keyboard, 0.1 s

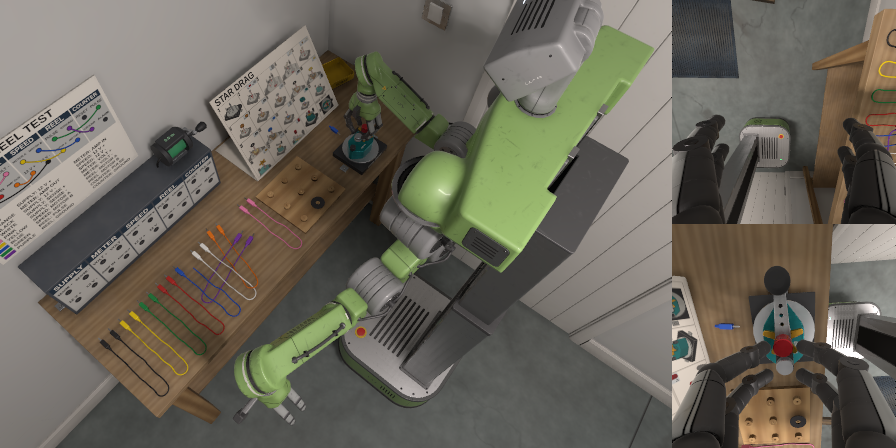R 134 1180 962, 0 100 1, 76 1 -64, 28, tips 18 -22 147, 18 22 147, -18 21 146, -18 -21 147. L -94 1119 166, 0 100 1, -79 -1 62, 126, tips 18 74 147, 18 -74 147, -18 -74 147, -18 74 147. Base. Camera 1309, 4 88 47, 100 -4 0

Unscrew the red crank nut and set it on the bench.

R> a2 w4 e13
